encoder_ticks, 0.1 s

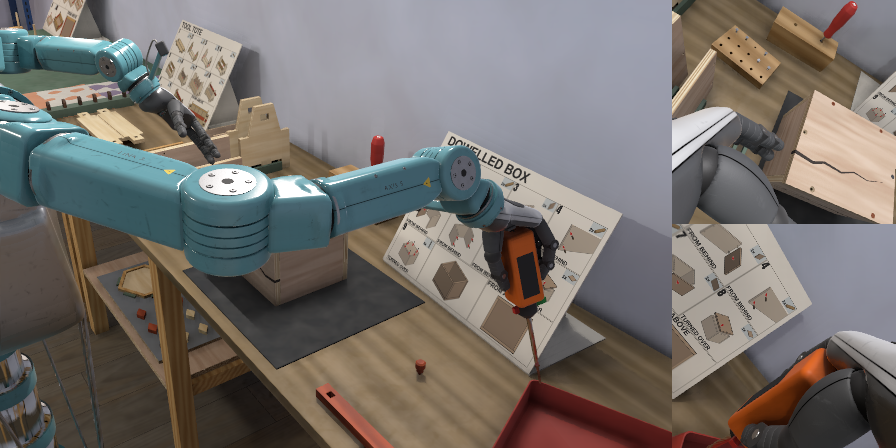R joints 78 74 -74 66 64 -44 8, 547 -652 235, 10 -29 -95, 97 -19 16, 34, tips 26 22 124, 21 72 125, 4 69 124. L joints 80 45 -82 115 72 -52 127, 461 28 253, -10 -89 -44, -71 -24 66, 96, tips 15 12 123, 21 -106 124, 4 -106 125. Torso joints 402. Base. Camera -186 -1031 739, 61 63 -48, 72 -69 1
2934,2888,1203,2804,2780,1544,2144,34,26,22,124,21,72,125,4,69,124,2964,2558,1115,3358,2868,1458,3493,96,15,12,123,21,-106,124,4,-106,125,402,0,0,2048

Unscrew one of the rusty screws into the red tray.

2888,2854,1176,2722,2777,1636,2157,19,25,58,111,20,47,117,5,60,120,2964,2560,1116,3359,2869,1458,3493,96,16,12,124,21,-106,124,4,-107,125,402,0,0,2048
